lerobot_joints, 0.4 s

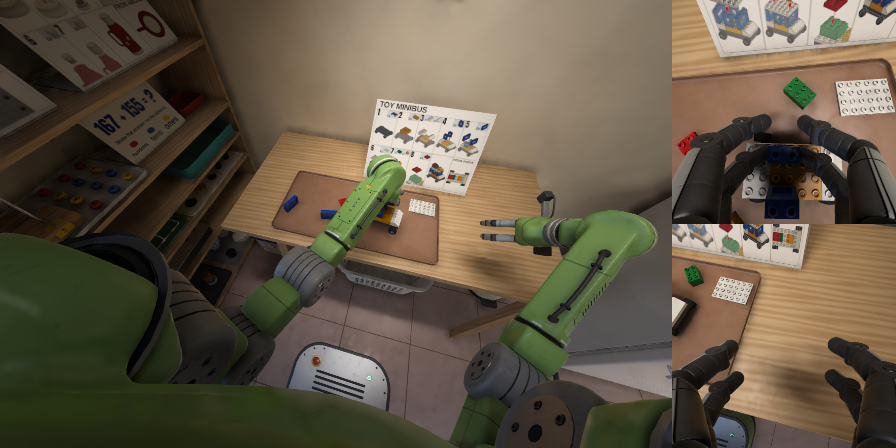R joints 28 -28 96 49 58 -109 87, 554 -343 172, 55 14 -82, 25 -97 0, 88, tips 18 -52 147, 18 51 147, -18 51 147, -18 -51 147. L joints -23 5 64 37 19 -91 132, 661 -8 96, 51 -7 -86, -13 -99 0, 24, tips 18 20 147, 18 -20 147, -18 -21 147, -18 21 147. Torso joints 667. Base. Head 15 56. Camera 102 17 702, 54 15 -83, 26 -96 0
{"right_j1.pos": 28.4, "right_j2.pos": -28.4, "right_j3.pos": 96.4, "right_j4.pos": 48.6, "right_j5.pos": 57.7, "right_j6.pos": -108.6, "right_j7.pos": 87.3, "right_grip.pos": 69, "right_thumb_x.pos": 18.4, "right_thumb_y.pos": -52.1, "right_thumb_z.pos": 147.0, "right_index_x.pos": 18.4, "right_index_y.pos": 51.4, "right_index_z.pos": 147.0, "right_middle_x.pos": -18.4, "right_middle_y.pos": 51.3, "right_middle_z.pos": 147.0, "right_ring_x.pos": -18.4, "right_ring_y.pos": -51.5, "right_ring_z.pos": 146.9, "left_j1.pos": -22.6, "left_j2.pos": 5.5, "left_j3.pos": 63.7, "left_j4.pos": 37.5, "left_j5.pos": 19.2, "left_j6.pos": -91.4, "left_j7.pos": 132.0, "left_grip.pos": 19, "left_thumb_x.pos": 18.4, "left_thumb_y.pos": 20.1, "left_thumb_z.pos": 146.9, "left_index_x.pos": 18.4, "left_index_y.pos": -20.3, "left_index_z.pos": 146.8, "left_middle_x.pos": -18.4, "left_middle_y.pos": -21.2, "left_middle_z.pos": 146.8, "left_ring_x.pos": -18.4, "left_ring_y.pos": 21.5, "left_ring_z.pos": 146.8, "t1.pos": 667.1, "forward.pos": 0.0, "left.pos": 0.0, "turn_left.pos": 0.0, "pan.pos": 15.2, "tilt.pos": 55.6}

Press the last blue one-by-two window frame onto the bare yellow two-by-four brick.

{"right_j1.pos": 28.4, "right_j2.pos": -28.1, "right_j3.pos": 96.2, "right_j4.pos": 48.4, "right_j5.pos": 57.6, "right_j6.pos": -108.6, "right_j7.pos": 87.3, "right_grip.pos": 70, "right_thumb_x.pos": 18.4, "right_thumb_y.pos": -52.2, "right_thumb_z.pos": 147.0, "right_index_x.pos": 18.4, "right_index_y.pos": 51.7, "right_index_z.pos": 147.0, "right_middle_x.pos": -18.4, "right_middle_y.pos": 50.9, "right_middle_z.pos": 146.9, "right_ring_x.pos": -18.4, "right_ring_y.pos": -51.8, "right_ring_z.pos": 146.8, "left_j1.pos": -22.6, "left_j2.pos": 5.5, "left_j3.pos": 62.5, "left_j4.pos": 37.3, "left_j5.pos": 18.5, "left_j6.pos": -89.8, "left_j7.pos": 131.5, "left_grip.pos": 20, "left_thumb_x.pos": 18.4, "left_thumb_y.pos": 20.0, "left_thumb_z.pos": 147.1, "left_index_x.pos": 18.4, "left_index_y.pos": -20.0, "left_index_z.pos": 146.5, "left_middle_x.pos": -18.4, "left_middle_y.pos": -8.2, "left_middle_z.pos": 141.8, "left_ring_x.pos": -18.4, "left_ring_y.pos": 8.0, "left_ring_z.pos": 142.4, "t1.pos": 666.9, "forward.pos": -0.2, "left.pos": 0.1, "turn_left.pos": 0.0, "pan.pos": 15.3, "tilt.pos": 55.6}
